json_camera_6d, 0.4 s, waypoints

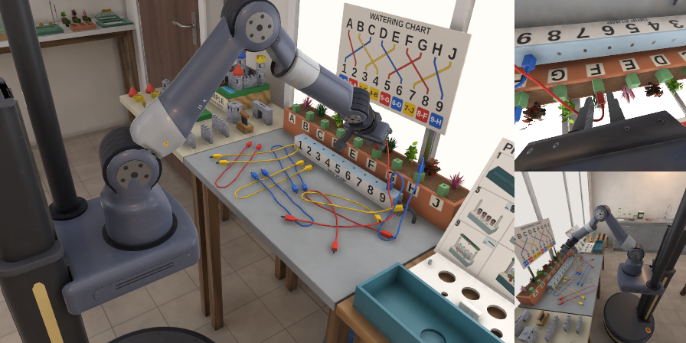R 330 -78 1226, 45 35 82, -74 -37 57, 26. Base. Camera 1532, 1 -85 -53
{"arm": {"position": [0.330, -0.078, 1.226], "rotation": [-0.500, 0.861, -0.095, -0.739, -0.366, 0.566], "gripper": 0.026}, "base": [0.000, 0.000, 0.000]}

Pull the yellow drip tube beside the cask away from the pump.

{"arm": {"position": [0.287, -0.081, 1.159], "rotation": [-0.197, 0.871, -0.449, -0.916, 0.000, 0.401], "gripper": 0.026}, "base": [0.000, 0.000, 0.000]}
